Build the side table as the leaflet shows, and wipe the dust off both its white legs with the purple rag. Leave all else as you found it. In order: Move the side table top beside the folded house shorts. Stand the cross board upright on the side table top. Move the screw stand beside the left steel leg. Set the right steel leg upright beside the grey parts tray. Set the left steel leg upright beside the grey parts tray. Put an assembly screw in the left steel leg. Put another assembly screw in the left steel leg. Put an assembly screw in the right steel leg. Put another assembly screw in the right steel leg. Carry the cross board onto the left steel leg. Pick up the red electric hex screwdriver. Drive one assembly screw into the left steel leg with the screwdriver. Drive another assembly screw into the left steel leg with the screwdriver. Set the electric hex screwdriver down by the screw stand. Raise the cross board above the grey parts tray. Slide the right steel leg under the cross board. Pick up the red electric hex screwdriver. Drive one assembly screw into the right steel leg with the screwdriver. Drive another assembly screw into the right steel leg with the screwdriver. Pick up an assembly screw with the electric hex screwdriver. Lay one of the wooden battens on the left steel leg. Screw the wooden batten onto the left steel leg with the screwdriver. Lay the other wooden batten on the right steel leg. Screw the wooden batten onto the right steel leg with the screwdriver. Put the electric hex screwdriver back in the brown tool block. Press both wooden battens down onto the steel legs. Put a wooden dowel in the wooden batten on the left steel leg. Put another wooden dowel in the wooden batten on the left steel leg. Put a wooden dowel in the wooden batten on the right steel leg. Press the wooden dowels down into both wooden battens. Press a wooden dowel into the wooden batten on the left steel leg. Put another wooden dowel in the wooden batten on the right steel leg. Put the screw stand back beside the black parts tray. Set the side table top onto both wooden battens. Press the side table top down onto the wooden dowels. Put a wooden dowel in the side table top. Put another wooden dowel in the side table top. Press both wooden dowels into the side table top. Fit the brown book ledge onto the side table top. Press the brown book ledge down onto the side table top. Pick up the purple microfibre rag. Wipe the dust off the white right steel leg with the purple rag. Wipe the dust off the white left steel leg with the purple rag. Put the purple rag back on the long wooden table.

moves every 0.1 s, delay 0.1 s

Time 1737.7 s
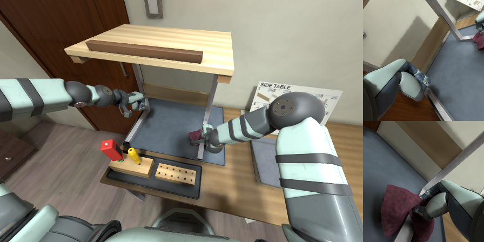C548 R533645352489593534516468593003t513518604i517534602m504534603r490538602e568547293 L456602358510598518451521416000t518463568i515463603m505464562r491466556e411525269 E506548

R496505474493500502500
R496505470492500503500
R495505468491500503500
R495505467490500503500
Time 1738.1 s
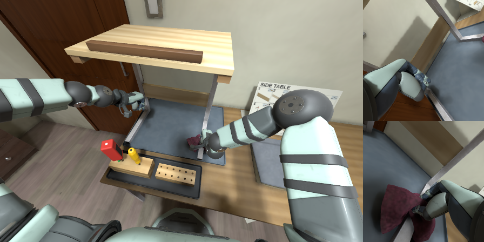C548 R531645342486596526517477596003t513518604i517534602m504534603r490538602e568545292 L456602358510598518451521416000t518463568i515463603m505464562r491466556e411525269 E506548

R495505467490500503500e495503502
R495505469491499503500
R496505473493499502500
R500505488497500501500
